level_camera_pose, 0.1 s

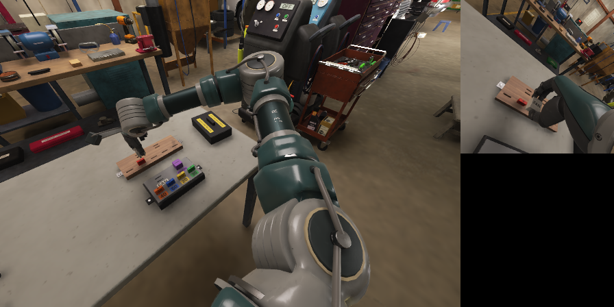R -328 430 429, -4 100 4, -70 -6 72, 22, tips 15 27 124, 24 65 125, 6 64 125, -10 40 60, -21 40 54. Base. Camera 540, 0 72 69, 100 0 0
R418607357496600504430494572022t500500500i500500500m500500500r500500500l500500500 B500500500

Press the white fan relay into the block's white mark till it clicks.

R427608348497600504430495571007t503529489i498486496m500486494r500501498l500500499
